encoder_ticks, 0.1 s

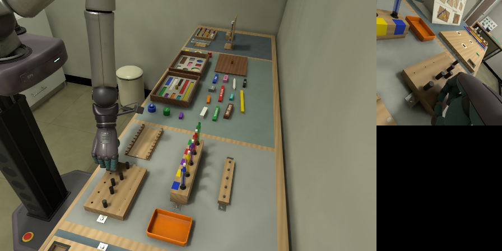R joints -14 64 -12 118 71 -27 9, 422 -89 20, 0 0 -100, 35 -94 0, 0, tips 18 34 106, 19 54 107, 6 44 69, -10 41 61, -21 40 55. Torso joints 823. Base. Camera 752 -544 649, -16 75 -64, 97 25 5
1885,2779,1910,3389,2855,1744,2146,0,18,34,106,19,54,107,6,44,69,-10,41,61,-21,40,55,823,0,0,2048

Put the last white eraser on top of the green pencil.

1884,2775,1908,3391,2858,1745,2142,0,18,36,106,19,53,107,6,43,69,-10,41,61,-21,40,55,823,0,0,2048
